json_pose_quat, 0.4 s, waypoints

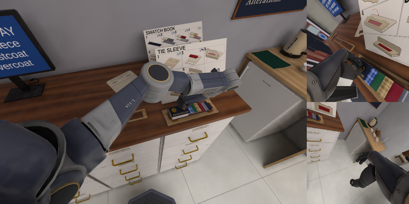R 251 -453 239, 0 0 -100, 99 -17 0, 63, tips 15 8 124, 24 85 125, 6 86 125, -10 40 66, -21 39 60. L 550 26 77, -1 6 -100, 17 -98 -6, 2, tips 15 -40 123, 23 -58 125, 6 -57 124, -10 -40 65, -21 -39 59. Base. Head 21 50. Camera 106 26 603, 60 23 -77, 36 -93 0
{"right": {"position": [0.251, -0.453, 0.239], "rotation": [0.000, -0.765, -0.644, 0.002], "gripper": 0.063, "thumb": [0.015, 0.008, 0.124], "index": [0.024, 0.085, 0.125], "middle": [0.006, 0.086, 0.125], "ring": [-0.010, 0.040, 0.066], "little": [-0.021, 0.039, 0.060]}, "left": {"position": [0.550, 0.026, 0.077], "rotation": [0.028, -0.996, -0.087, 0.002], "gripper": 0.002, "thumb": [0.015, -0.040, 0.123], "index": [0.023, -0.058, 0.125], "middle": [0.006, -0.057, 0.124], "ring": [-0.010, -0.040, 0.065], "little": [-0.021, -0.039, 0.059]}, "base": [0.000, 0.000, 0.000], "head": [0.366, 0.874]}

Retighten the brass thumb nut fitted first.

{"right": {"rotation": [0.000, -0.765, -0.644, 0.003], "gripper": 0.062, "thumb": [0.015, 0.007, 0.124], "index": [0.024, 0.086, 0.125], "middle": [0.007, 0.086, 0.125]}, "left": {"position": [0.550, 0.026, 0.061], "gripper": 0.010, "thumb": [0.015, -0.034, 0.124], "index": [0.023, -0.059, 0.125], "middle": [0.006, -0.059, 0.125], "ring": [-0.010, -0.040, 0.066], "little": [-0.021, -0.039, 0.060]}, "head": [0.367, 0.872]}
